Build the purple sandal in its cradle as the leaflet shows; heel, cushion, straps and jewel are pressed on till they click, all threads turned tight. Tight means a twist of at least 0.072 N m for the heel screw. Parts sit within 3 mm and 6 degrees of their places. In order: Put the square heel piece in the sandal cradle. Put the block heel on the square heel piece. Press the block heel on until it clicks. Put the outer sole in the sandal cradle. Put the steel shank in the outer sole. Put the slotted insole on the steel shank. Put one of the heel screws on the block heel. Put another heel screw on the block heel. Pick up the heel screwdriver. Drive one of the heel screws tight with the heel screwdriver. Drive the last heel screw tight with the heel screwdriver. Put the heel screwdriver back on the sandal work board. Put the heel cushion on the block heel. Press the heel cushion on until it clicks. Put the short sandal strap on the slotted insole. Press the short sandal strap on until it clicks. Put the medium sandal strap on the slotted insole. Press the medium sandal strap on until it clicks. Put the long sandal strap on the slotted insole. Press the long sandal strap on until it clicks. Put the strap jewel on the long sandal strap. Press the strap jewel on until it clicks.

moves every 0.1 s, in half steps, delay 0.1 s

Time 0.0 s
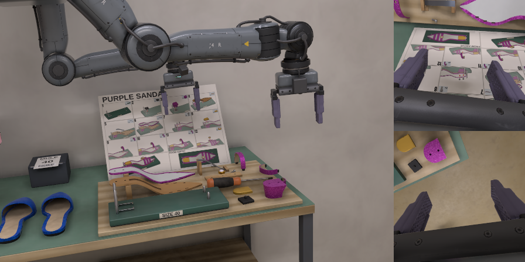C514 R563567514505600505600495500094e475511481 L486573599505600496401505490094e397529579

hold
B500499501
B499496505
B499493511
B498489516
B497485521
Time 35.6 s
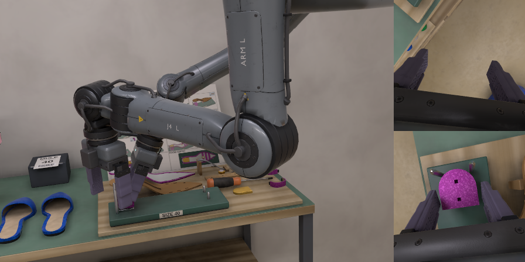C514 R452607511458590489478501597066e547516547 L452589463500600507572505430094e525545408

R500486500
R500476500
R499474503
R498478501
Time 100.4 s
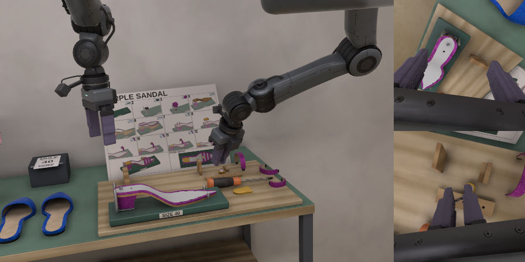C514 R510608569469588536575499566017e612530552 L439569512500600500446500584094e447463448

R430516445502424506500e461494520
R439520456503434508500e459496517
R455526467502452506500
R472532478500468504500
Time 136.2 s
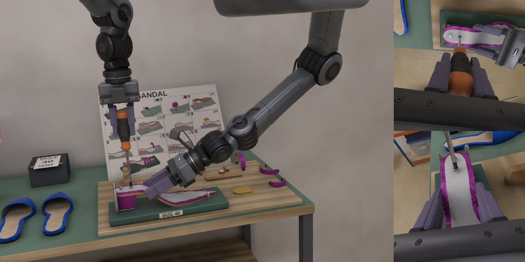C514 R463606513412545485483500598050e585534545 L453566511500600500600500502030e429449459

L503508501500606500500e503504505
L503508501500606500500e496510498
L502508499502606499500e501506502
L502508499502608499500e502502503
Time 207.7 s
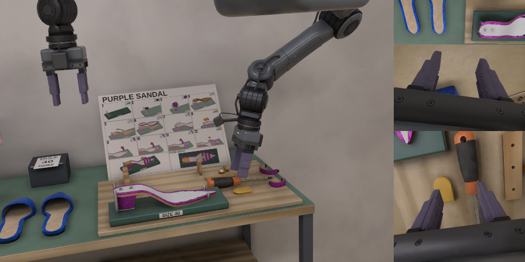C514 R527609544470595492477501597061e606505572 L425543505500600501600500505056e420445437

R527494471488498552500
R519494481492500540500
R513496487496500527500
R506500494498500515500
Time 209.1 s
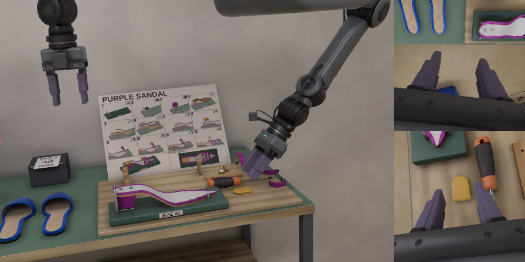C514 R532608538437576485476500597048e624499567 L425543505500600501600500505056e420445437

R486514497
R474528493499502498500
R469536492
R471536492500502500500
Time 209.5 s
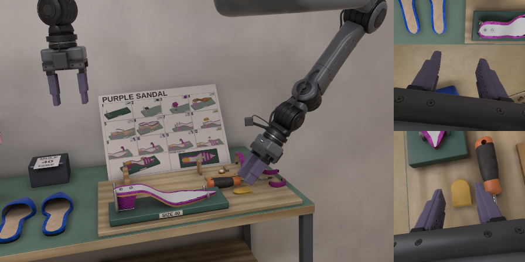C514 R529612537438577485477500597048e622503566 L425543505500600501600500505056e420445437

R480528494 L500500500
R488520496
hold
R498502501
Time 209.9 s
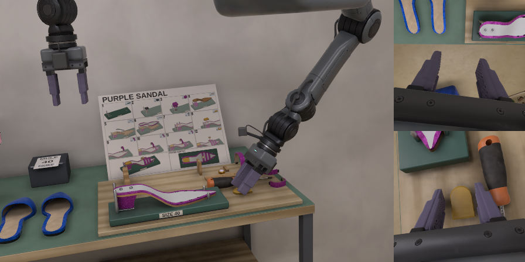C514 R525618536437577485477500597048e617509564 L425543505500600501600500505056e420445437

hold
hold
R500500500500500500493
hold
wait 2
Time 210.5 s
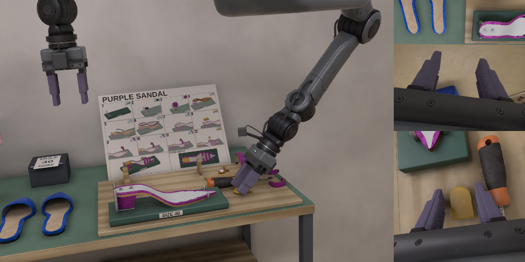C514 R524618536437577485477500597048e617509564 L425543505500600501600500505056e420445437

R500500500500500500493
hold
R500500500500500500493
hold
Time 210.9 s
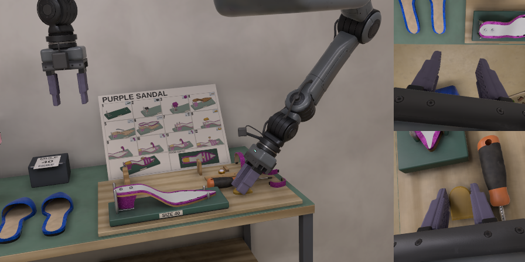C514 R524618536437577485477500597035e617509564 L425543505500600501600500505056e420445437

hold
hold
R491468496500500500493
R477440491
R452438483
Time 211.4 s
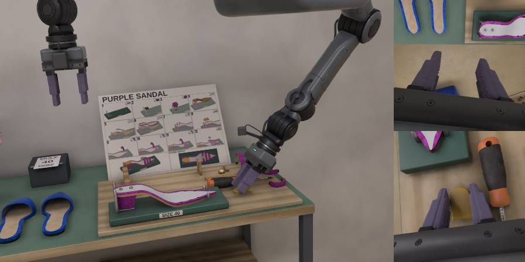C514 R524615536437577485477500597033e618508564 L425543505500600501600500505056e420445437

R425446472
R411454464
R408462466
R408466466
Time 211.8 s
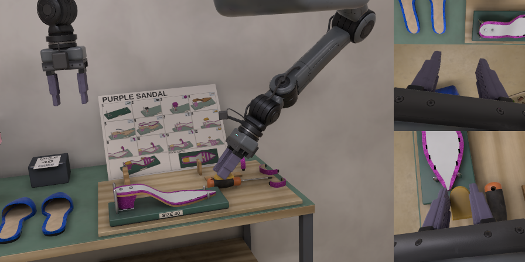C514 R509603530437577485477500597033e613509566 L425543505500600501600500505056e420445437

R406468465e428532498
R405470463
R404474464
R404480464
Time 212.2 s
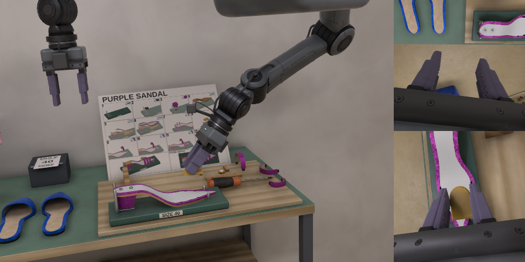C514 R488596523437577485477500597033e597517565 L425543505500600501600500505056e420445437

R408484466
R421492469
R440500476
R468502487
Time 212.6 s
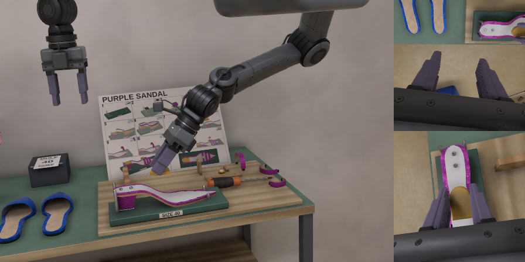C514 R468592515437577485477500597033e579523561 L425543505500600501600500505056e420445437

hold
R501500502
hold
R497500499
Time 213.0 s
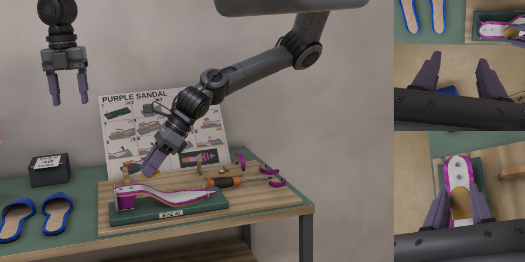C514 R464593513437577485477500597033e575524559 L425543505500600501600500505056e420445437

R483504496
R467508493
R458508489
R456508490500502500500
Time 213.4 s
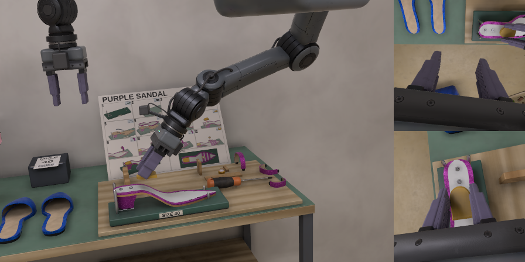C514 R460594513437577485477500597033e571525558 L425543505500600501600500505056e420445437

R456508490
R458508489
R471514492
R486518497
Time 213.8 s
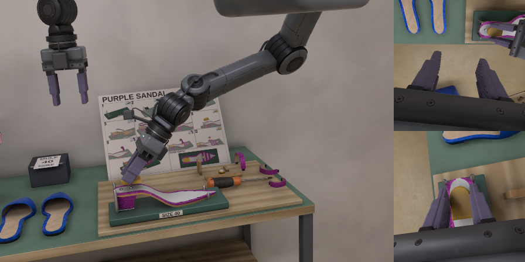C514 R450596510437577486478500598033e562526553 L425543505500600501600500505056e420445437

R496512500
hold
hold
R502504499499500498500
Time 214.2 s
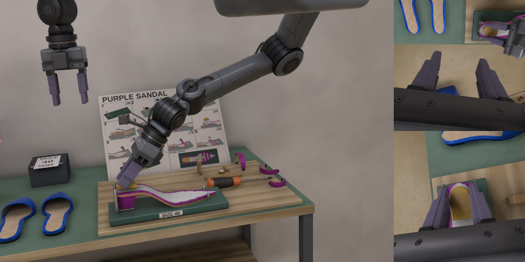C514 R448598510437577486478500598033e560526552 L425543505500600501600500505056e420445437

R500508500
R500506500
hold
hold
R499504498
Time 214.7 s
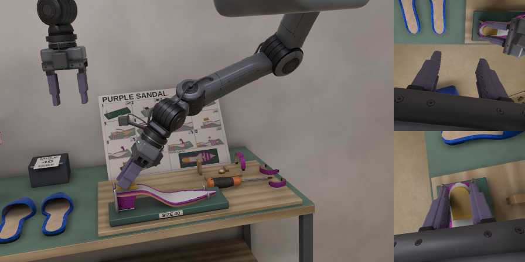C514 R448599510438577486478501598033e560526551 L425543505500600501600500505056e420445437

hold
R496502498
R494502499
R493502497
